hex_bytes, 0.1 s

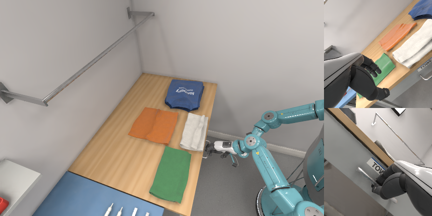R 256 1049 642, -72 65 25, -61 -76 21, 0, tips 15 45 122, 21 53 126, 5 50 124. L 237 802 465, -13 99 5, 93 14 -33, 44, tips 15 -17 124, 21 -76 125, 4 -76 125. Base. Camera 1730, -4 69 72, 100 6 0

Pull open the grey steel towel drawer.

8057E07E6800800800FFF8008008008008008008008008008008008008008008008AF800800800800800800800800800800800800
